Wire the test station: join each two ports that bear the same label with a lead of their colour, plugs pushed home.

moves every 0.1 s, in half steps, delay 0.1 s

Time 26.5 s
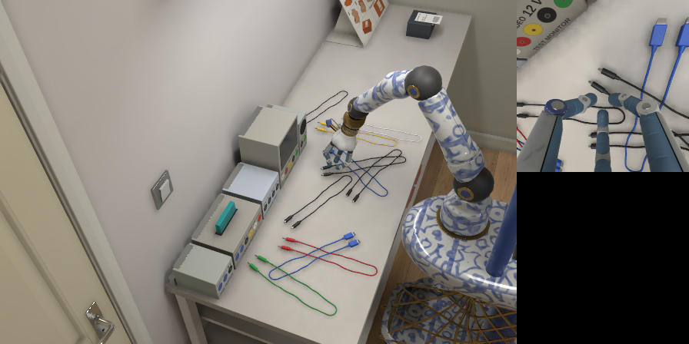C545 R536851606471596497595529509020t500481647i516509647m484509647e588734561

R482538497502498499500
R493528498
R497520500500500500500
R500512500
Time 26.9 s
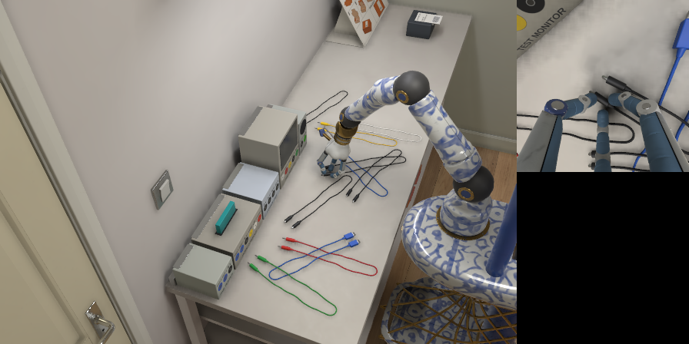C545 R531860606473596497596527511020t500481647i516509647m484509647e582739564

hold
hold
R500506500
hold
R497506500500500497500i501501500
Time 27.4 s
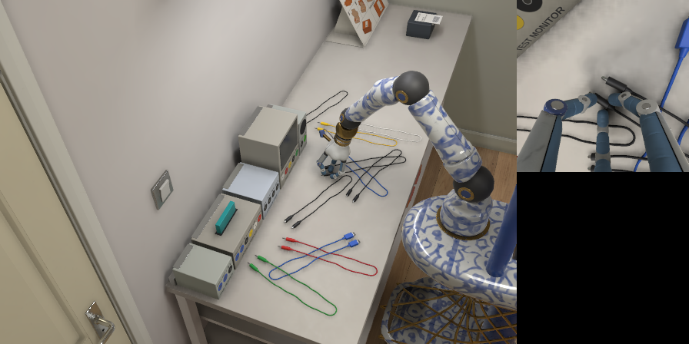C545 R531860606472596497595528511020t500482647i516509647m484509647e582740565

R494506500500500494500m499501500
R492504499500500494500t500499500
R492504499500500494500
Rt500497501
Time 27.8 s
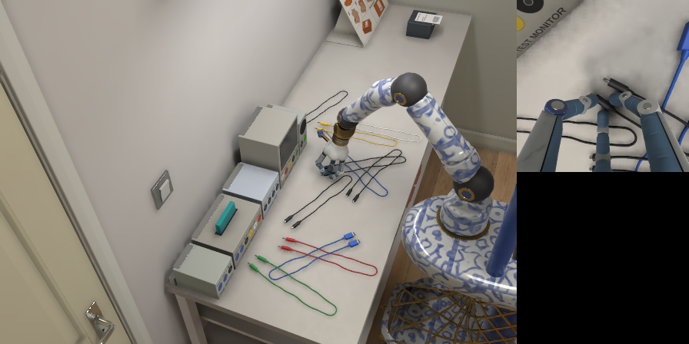C545 R530860606475597497596525511020t500484645i516510647m484510647e581740564

hold
Rt500497502m500499500
Rt500497502
Rt500497502i500499500
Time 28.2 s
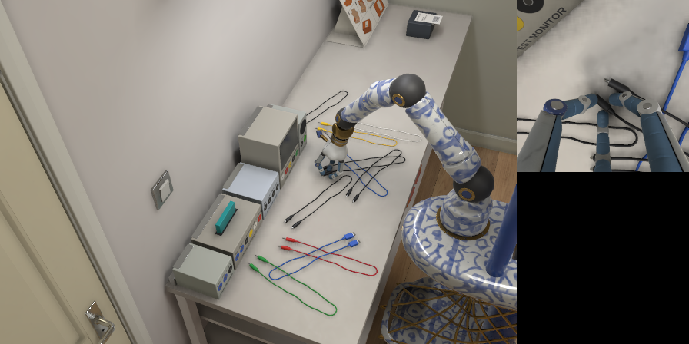C545 R530860606476597497596524511021t500482646i516510646m484509646e580741563

Rt500497502
Rt500497502
hold
R500506500500500500500t500499500i496498500m504498500
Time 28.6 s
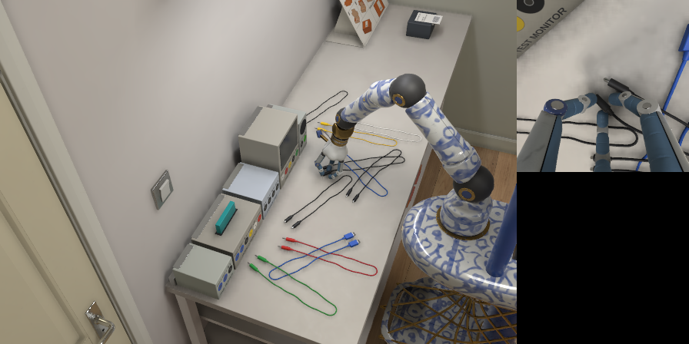C545 R530860606476597497596525511021t500481647i516509646m484509646e580741563

R499506498500500506500t500500499
R499506498499500511500i496498500m504498500
R500506500496500517500i496498500m504498500
R498506501496500520500t500498501i500501500m504498500
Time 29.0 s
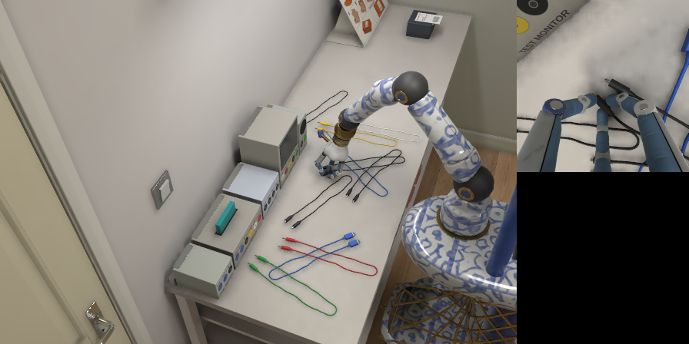C545 R529861606470595497595530511015t500482646i513507646m488507646e582740565

R497506500499500517500t500501500i498500499m502500499
R497504500499500511500t500505498i495498497m506498497
R499500498t500509496i491495495m509497495
R499496498t500507497i490495495m509496495
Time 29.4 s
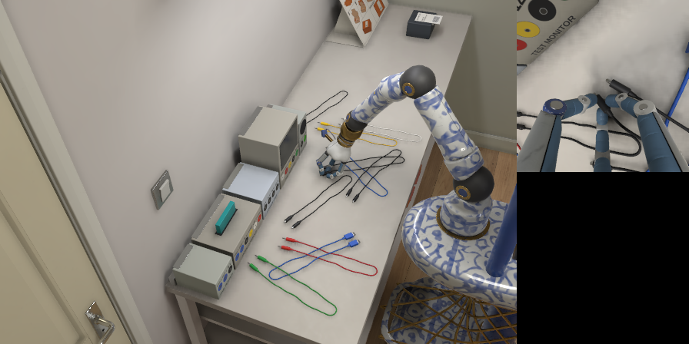C545 R529861606460592495591540510013t500483645i512506645m489505646e588740571

Rm509496495
Rt500503499
Rm510496495
hold
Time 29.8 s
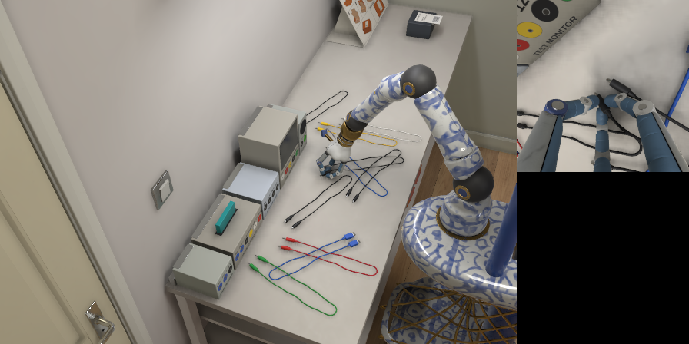C545 R529860606460592495591540510010t500485644i511505645m489505645e589739571

R500496500t500507497i486494492m514494492
R500488500t500509496i483492490m517493490
R500480500i482492490
R499472498500502503500t500508496
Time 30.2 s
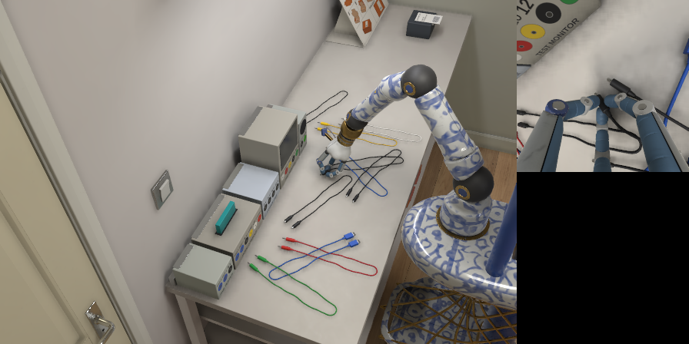C545 R529859606460592495591540510008t500486644i511505645m490505645e589739570

R495462494498506507500i482493490m517493490
R488450486499512514500
R477450473498518523500
R462460459499522527500m517493489
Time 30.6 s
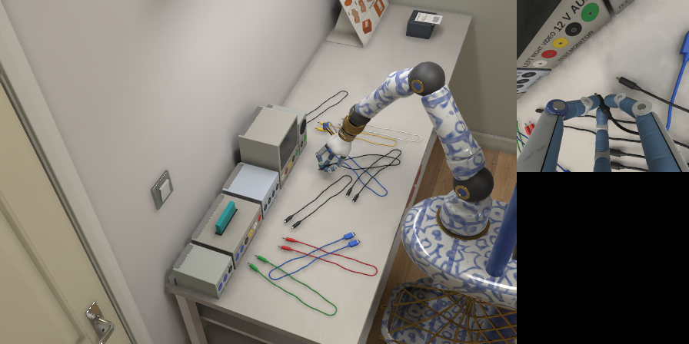C545 R527849604453588498588548504008t500487644i511505645m490505645e593734567

R458474454501522526500
R466486460501518520500i482494489
R474494470500514516500
R477500470498510513500
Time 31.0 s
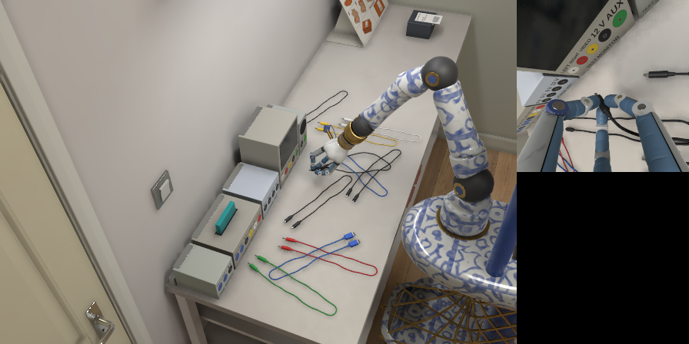C545 R518844595439579506578562492008t500487644i511505645m490504645e601731567

R470500465500512516500m518494489
R458500454503518521500
R449502449506524526500e413504411
R444508450508526528500e407518406
